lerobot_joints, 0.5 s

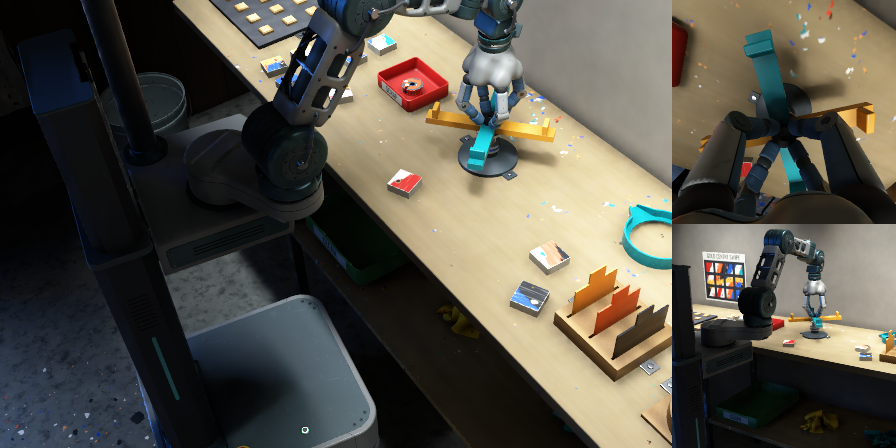R joints 58 -66 28 88 1 64 107, 573 -82 930, 0 0 -100, -17 -99 0, 23, tips 0 -21 156, 21 0 157, 0 21 157, -21 0 156. Torso joints 559. Base. Camera -104 -1188 1961, 21 67 -71, 92 -38 -9
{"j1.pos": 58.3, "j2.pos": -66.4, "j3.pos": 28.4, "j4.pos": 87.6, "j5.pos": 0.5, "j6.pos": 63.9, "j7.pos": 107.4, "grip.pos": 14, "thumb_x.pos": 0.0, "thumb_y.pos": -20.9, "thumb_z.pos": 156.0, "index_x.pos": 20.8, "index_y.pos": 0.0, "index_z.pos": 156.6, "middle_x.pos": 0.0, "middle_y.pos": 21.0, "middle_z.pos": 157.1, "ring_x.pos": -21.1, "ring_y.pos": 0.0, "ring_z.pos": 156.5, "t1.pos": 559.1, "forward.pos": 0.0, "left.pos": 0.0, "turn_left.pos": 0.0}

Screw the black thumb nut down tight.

{"j1.pos": 58.2, "j2.pos": -66.3, "j3.pos": 28.2, "j4.pos": 87.5, "j5.pos": 0.4, "j6.pos": 64.1, "j7.pos": 108.6, "grip.pos": 17, "thumb_x.pos": 0.0, "thumb_y.pos": -24.4, "thumb_z.pos": 156.3, "index_x.pos": 24.3, "index_y.pos": 0.0, "index_z.pos": 156.8, "middle_x.pos": 0.0, "middle_y.pos": 24.4, "middle_z.pos": 157.4, "ring_x.pos": -24.6, "ring_y.pos": 0.0, "ring_z.pos": 156.7, "t1.pos": 559.2, "forward.pos": 0.0, "left.pos": 0.0, "turn_left.pos": 0.0}
